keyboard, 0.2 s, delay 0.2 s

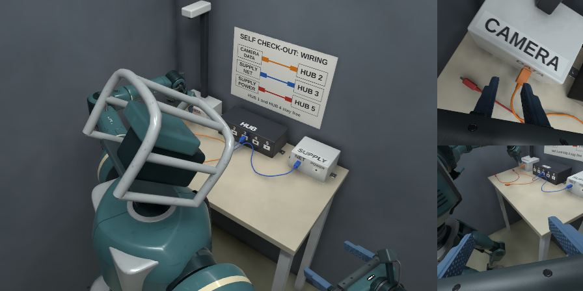R 260 682 442, -48 38 79, 84 -5 53, 110. L -116 857 1272, 15 90 41, 95 -1 -32, 34. Base. Camera 1808, 2 64 77, 100 -3 0

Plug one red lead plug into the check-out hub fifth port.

L> a8 f2 q7
